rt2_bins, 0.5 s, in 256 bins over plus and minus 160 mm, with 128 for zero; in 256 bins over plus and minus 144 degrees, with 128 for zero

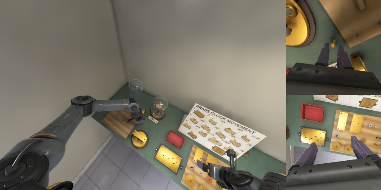R 405 -248 261, 24 9 -97, 35 -94 0, 94. L 471 224 38, 10 -10 -99, 71 71 0, 25. Base. Camera 221 40 879, 49 32 -81, 55 -84 0

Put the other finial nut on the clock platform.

0 128 128 128 128 128 128 0 120 136 133 127 127 128 187 128 128 128
